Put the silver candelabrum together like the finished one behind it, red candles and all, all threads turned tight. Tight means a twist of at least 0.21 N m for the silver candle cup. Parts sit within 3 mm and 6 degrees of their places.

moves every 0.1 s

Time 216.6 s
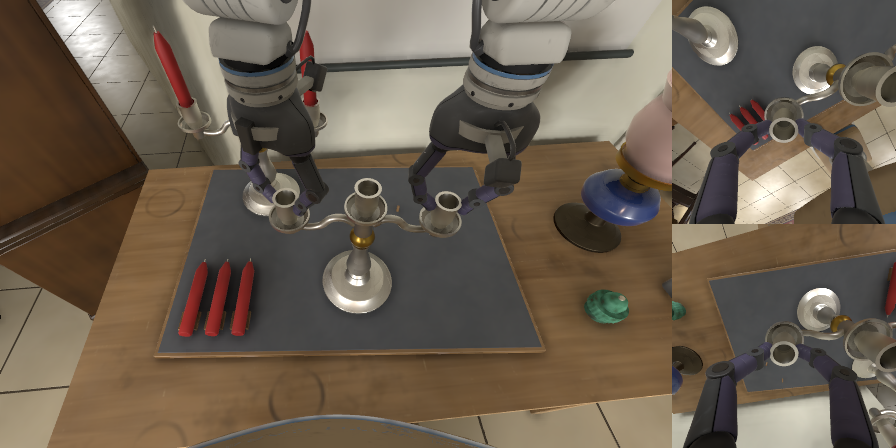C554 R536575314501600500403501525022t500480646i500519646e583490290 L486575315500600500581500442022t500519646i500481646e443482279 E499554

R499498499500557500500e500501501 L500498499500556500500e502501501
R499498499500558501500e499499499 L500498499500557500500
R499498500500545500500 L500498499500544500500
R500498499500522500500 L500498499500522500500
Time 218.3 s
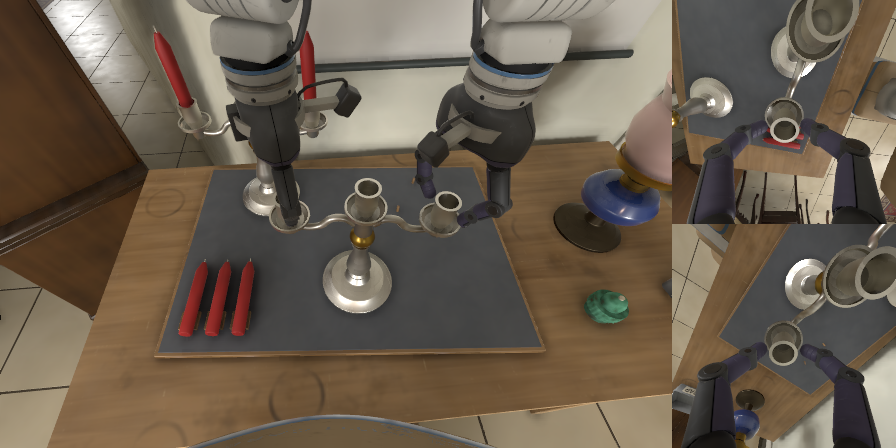C554 R535574314500600500433500574038t500472646i500527647e584491290 L486575316500600500537500407038t500528646i500473646e444481279 E499554

R499499498500446500500e495493495 L499499498500445500500
R499499498500444500500 L499499499500443500500
R499499498500443500500 L499499499501443500500
R499499498500444500500e495494495 L499499498501444500500
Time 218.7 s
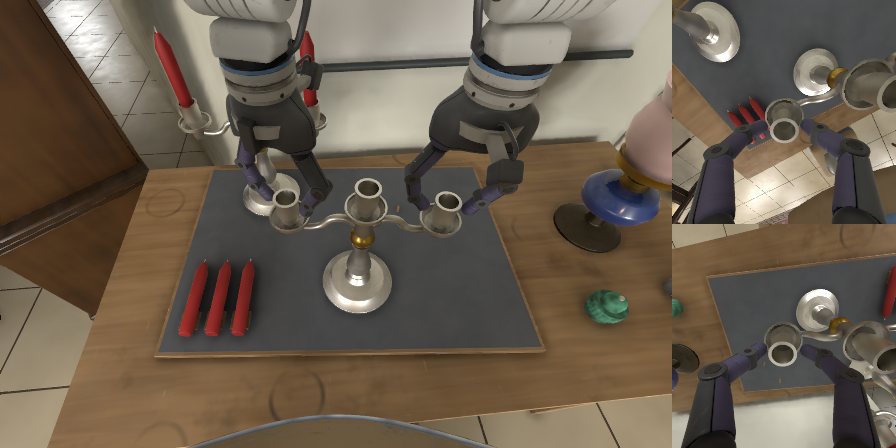C554 R535575314500600500400500502038t500472646i500527647e583488288 L486575316500600500593500464038t500528646i500473646e441484283 E499554

R500499499501443499500 L500499498500442500500
R500499498501443500500 L500499498500443500500
R500499498500444500500 L499499498500443500500
R500498499500443500500e494493494 L500499499500442500500
